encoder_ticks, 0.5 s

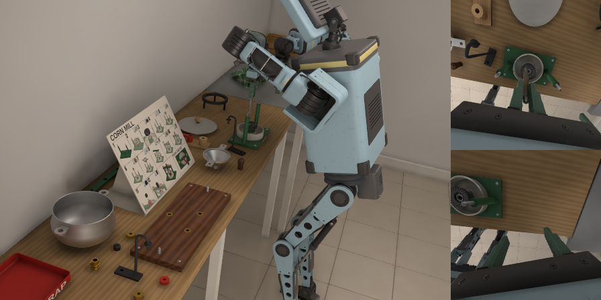R joints 127 64 -110 130 95 -82 37, 365 -274 186, 0 1 -100, 46 -89 -1, 71. L joints 133 3 -109 98 -67 70 -85, 392 -48 215, 0 0 -100, 14 -99 0, 12. Torso joints 468. Base. Camera -421 1863 1020, 38 -80 -47, -87 -48 10
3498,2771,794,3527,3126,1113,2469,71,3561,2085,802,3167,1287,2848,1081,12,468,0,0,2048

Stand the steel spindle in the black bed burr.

3494,2855,792,3520,3108,1089,2383,71,3555,2067,806,3176,1282,2839,1102,0,468,0,0,2048
